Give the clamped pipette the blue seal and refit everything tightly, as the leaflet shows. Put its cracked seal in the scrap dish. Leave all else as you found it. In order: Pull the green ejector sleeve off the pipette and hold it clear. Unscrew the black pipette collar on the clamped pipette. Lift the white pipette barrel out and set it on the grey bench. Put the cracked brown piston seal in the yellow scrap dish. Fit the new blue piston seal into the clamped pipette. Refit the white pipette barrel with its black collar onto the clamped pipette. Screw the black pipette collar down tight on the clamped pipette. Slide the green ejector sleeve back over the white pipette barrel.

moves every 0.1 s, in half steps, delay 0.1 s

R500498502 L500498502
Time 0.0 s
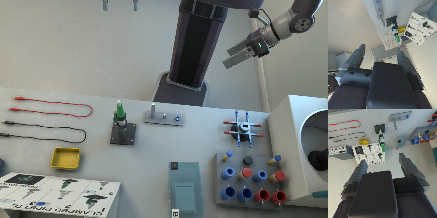C561 R474659434504573431600498503094e484550479 L566664390432573494463460416094e604556416

B504499504
B516497514
R500500498 L500500498 B531495526
B543494537
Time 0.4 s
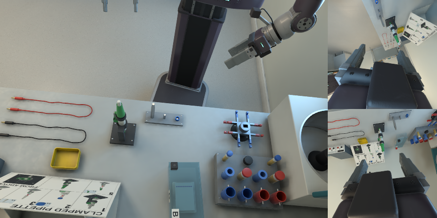C561 R474658430505572431600498505094e483549475 L567663388432573492466459415094e604556414

B551493544
B555493548
B552493545
B545494539
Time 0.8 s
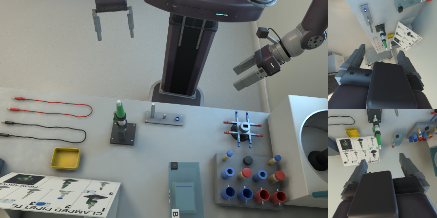C561 R474660396514573433598497518094e477550447 L571664367434573484477460411094e605556401

B533495528
B517498515
hold
hold
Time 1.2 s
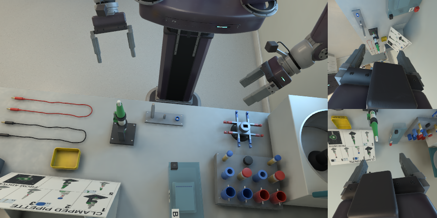C561 R476660379519573434597497525094e475549427 L575664357435573480483460410094e607556393

hold
hold
hold
hold
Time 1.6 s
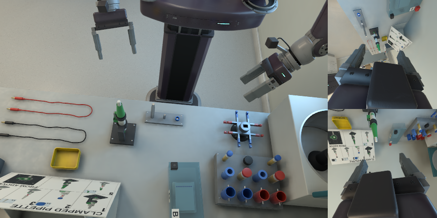C561 R476659382519573434597498525094e476549427 L576663359435573479483460410094e607556393

hold
hold
hold
hold
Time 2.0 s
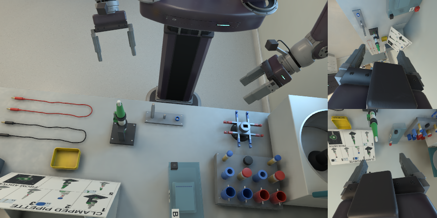C561 R476659381519573434597497525094e476549427 L575664358435573480483460410094e607556392

hold
R502502502502498500500
R503508508504494502500
R505516516508486503500
